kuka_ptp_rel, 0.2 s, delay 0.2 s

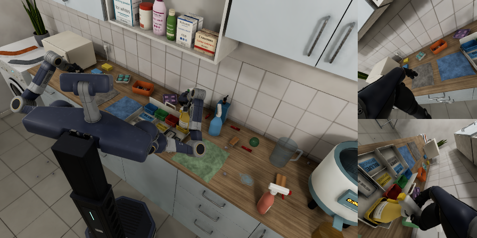R joints 54 65 -45 86 75 -88 -61, 563 -300 232, 38 -15 -91, 37 93 1, 19, tips 15 29 124, 24 63 126, 6 63 125, -11 43 56, -22 42 51. L joints 77 88 -47 100 82 -98 18, 444 381 342, 0 0 -100, -100 0 0, 96, tips 15 12 123, 24 -105 124, 6 -106 125, -10 -40 66, -21 -38 60. Torso joints 634. Base. Camera -545 -487 1197, 70 14 -70, 26 -96 7

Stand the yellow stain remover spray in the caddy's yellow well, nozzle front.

R: GRIP(25.5)
R: SET_thumb({thumb_x 0.3, thumb_y -3.3, thumb_z 0.3})
R: SET_index({index_x 0.4, index_y 3.7, index_z 0.0})
R: SET_middle({middle_x 0.1, middle_y 2.6, middle_z 0.2})
L: PTP_REL {A1 -0.06, A2 0.02, A3 -0.03, A4 -0.05, A5 -0.03, A6 0.01, A7 0.01}
